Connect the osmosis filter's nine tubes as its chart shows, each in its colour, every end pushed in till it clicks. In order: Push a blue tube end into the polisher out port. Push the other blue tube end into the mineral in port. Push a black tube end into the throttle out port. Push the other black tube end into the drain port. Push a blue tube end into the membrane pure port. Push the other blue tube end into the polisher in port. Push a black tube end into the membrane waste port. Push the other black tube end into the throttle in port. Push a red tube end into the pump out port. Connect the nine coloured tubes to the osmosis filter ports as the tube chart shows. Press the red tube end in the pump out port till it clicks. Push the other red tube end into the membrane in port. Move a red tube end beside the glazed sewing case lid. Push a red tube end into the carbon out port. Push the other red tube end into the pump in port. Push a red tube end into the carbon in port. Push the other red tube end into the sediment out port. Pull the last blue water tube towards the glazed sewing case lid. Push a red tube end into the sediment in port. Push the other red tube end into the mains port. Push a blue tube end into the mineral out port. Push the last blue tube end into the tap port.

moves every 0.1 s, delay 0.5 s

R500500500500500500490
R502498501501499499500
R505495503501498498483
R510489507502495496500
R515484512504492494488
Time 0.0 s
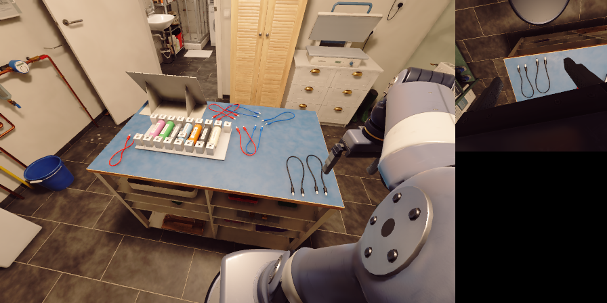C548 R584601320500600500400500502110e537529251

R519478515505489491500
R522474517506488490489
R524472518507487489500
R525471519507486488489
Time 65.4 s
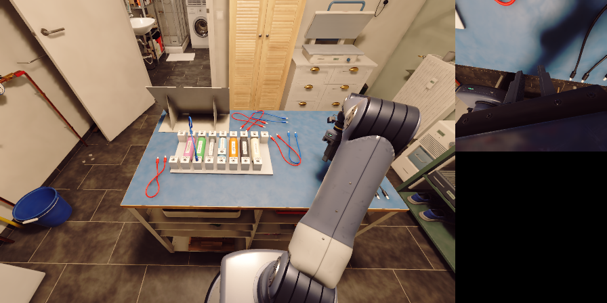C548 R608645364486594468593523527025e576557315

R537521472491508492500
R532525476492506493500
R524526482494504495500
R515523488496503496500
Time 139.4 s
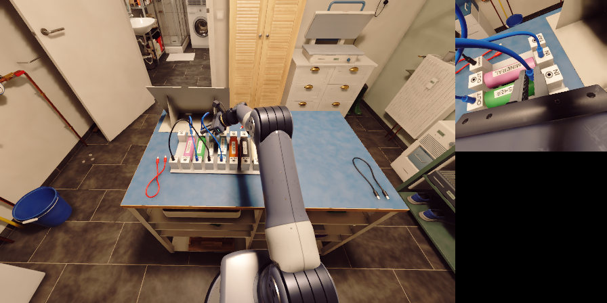C548 R469649416418556511513499599012e530575337

R501500499
hold
hold
hold
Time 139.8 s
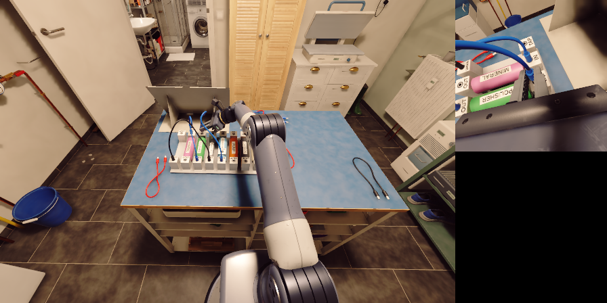C548 R468651423418556510512500599012e530583341

R500501499
R500503498
R500504498
R500504499
R501506499
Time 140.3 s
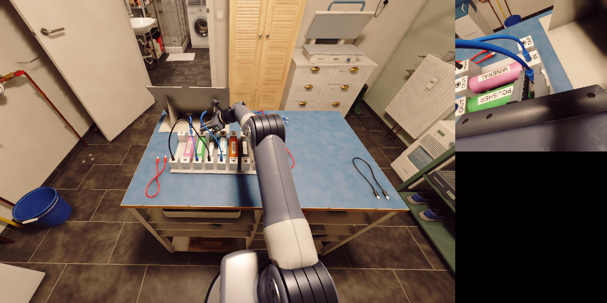C548 R468652423418556511512499599012e529583341

R501508499
R501508498
R501507498
R501508498
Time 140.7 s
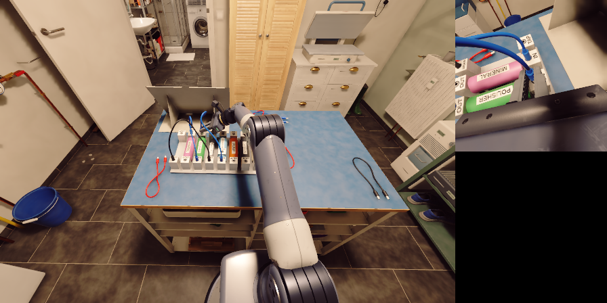C548 R467653423418555511512499599012e529584341

R501510498
R501512498
R501514498
R501513498
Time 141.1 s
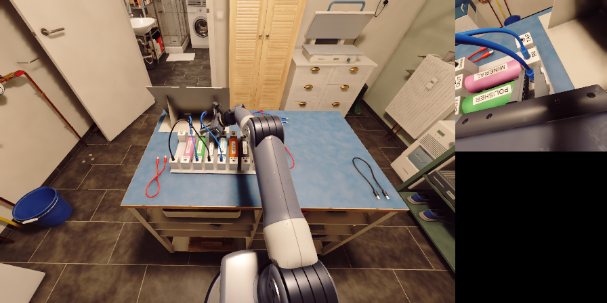C548 R467655423417555511513499599012e529585342

R501515498
R501517498
R500500499500500499500
R500500499499500498500
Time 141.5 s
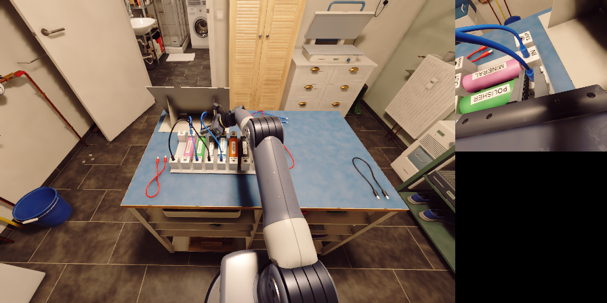C548 R467657424417554511513499599012e529586342

hold
hold
hold
hold
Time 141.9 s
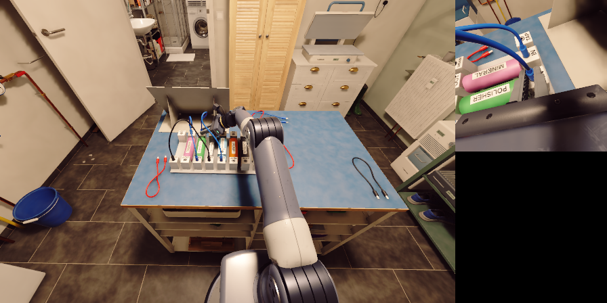C548 R467657424416553511513499599012e529587343

R501500498500500499513
hold
R501500498
hold
R502498499
R506496499
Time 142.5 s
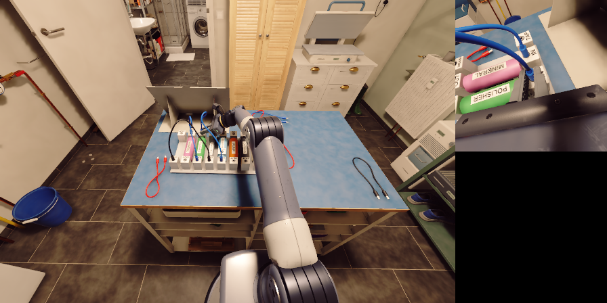C548 R467656423417554511512499599012e529586342

R511492498
R518487496
R524483496
R527482495
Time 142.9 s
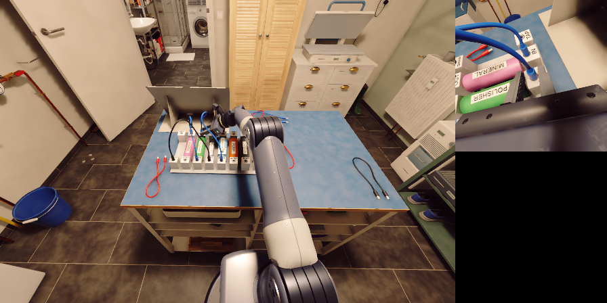C548 R467657423417555511512499599025e529586342

R526483496
R520487496
R513491497
hold
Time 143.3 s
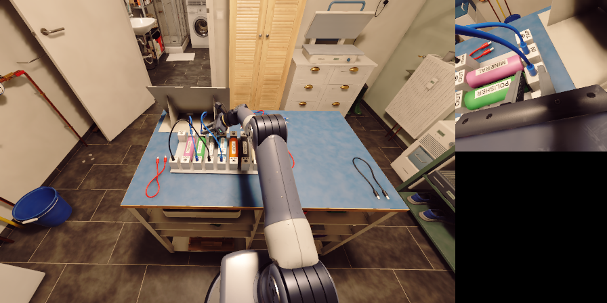C548 R472654422417555511513499599025e532583341

hold
hold
hold
R507498499499501499500
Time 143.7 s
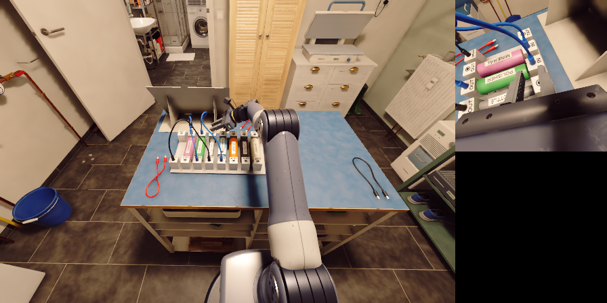C548 R482647421417555511513499599025e537577339

R514496498498502498500
R525493495495505496500
R535492493493507495500
R545491491491509494500
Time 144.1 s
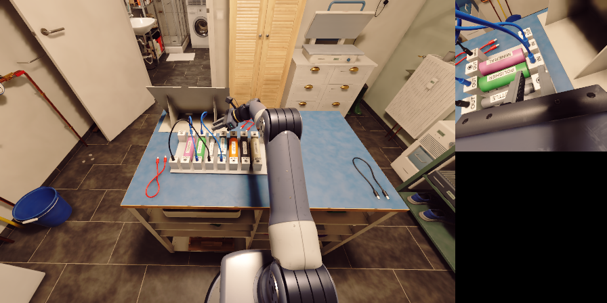C548 R483646421417555511512499599025e538577338

R550491490489510493500
R553491488489511492500
R553493485489511492500
R552494484489511492500
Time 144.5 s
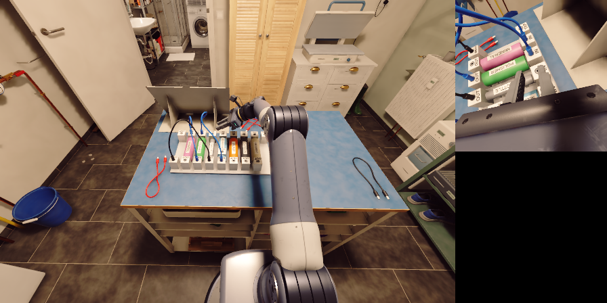C548 R491644420420559512518504598025e540574337

R553494483489511492500
R552495482489510492500
R551497481489510492500
R551498479489511492500
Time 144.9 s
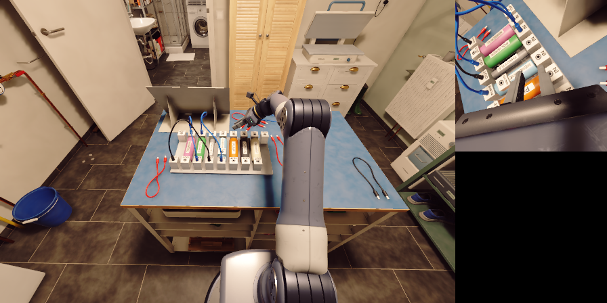C548 R513641416429569514534516593025e548566331

R552499478489511492500
R551499477489511492500
R550501476488511492500
R550501475488510492500
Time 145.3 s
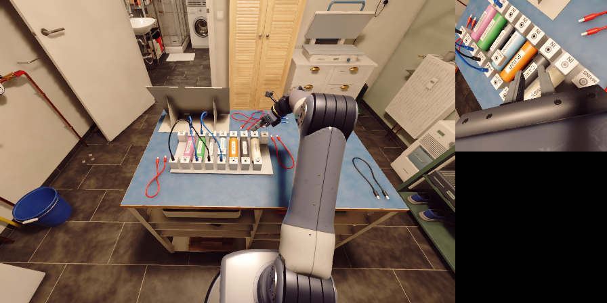C548 R536639409440579512551526582025e555559325

R550502474489510492500
R550504474489511492500
R549505473489511492500
R548505473489510492500
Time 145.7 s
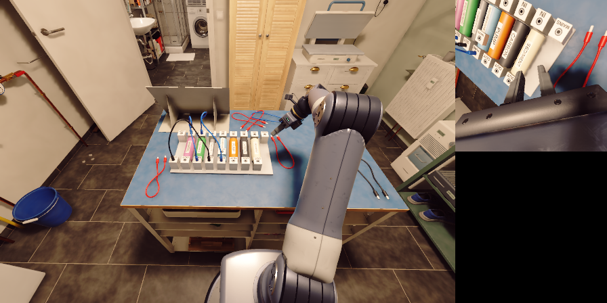C548 R558639399451587508567532567025e562556320

R548505472489511491500
R548507472489511492500
R547508472489511492500
R547508471488511492500
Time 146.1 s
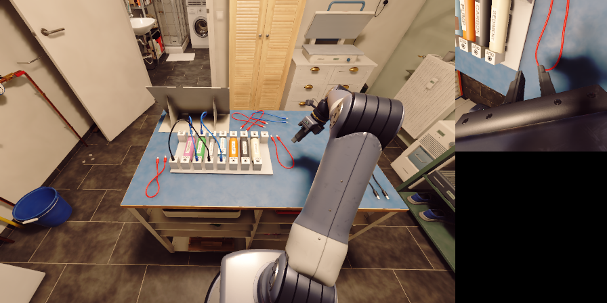C548 R580640389462593499580533549025e569555317

R546508471488510492500
R545509471489510492500
R545510470489511492500
R544511469489511492500
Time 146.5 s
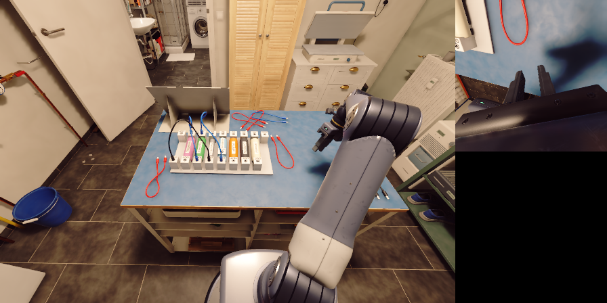C548 R601643377472595489591530530025e576557315

R544512469489511492500
R544512469489510492500
R543512469489510492500
R538511472490509493500
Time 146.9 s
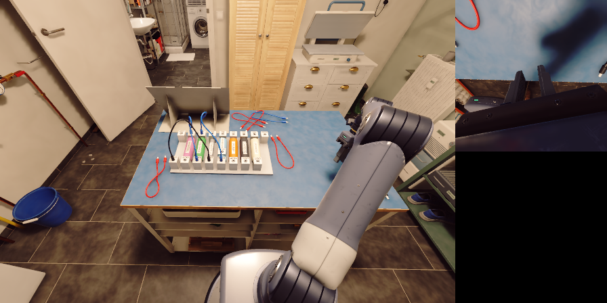C548 R621647364481595477597522510025e584561314

R531509476492508494500
R521506482494506495500
R513504489496503497500
R506501495498501498500
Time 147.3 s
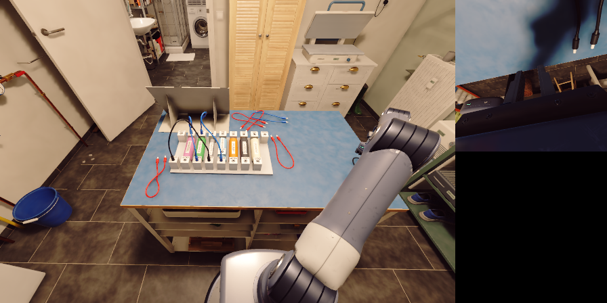C548 R641652351487592463599511491025e593569314

R501500498
hold
hold
hold
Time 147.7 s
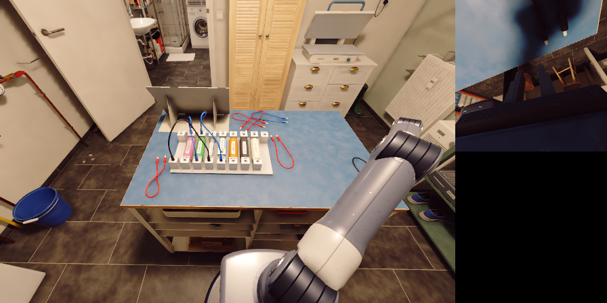C548 R653656342489589455598501480025e601577313

hold
hold
R498500500
hold
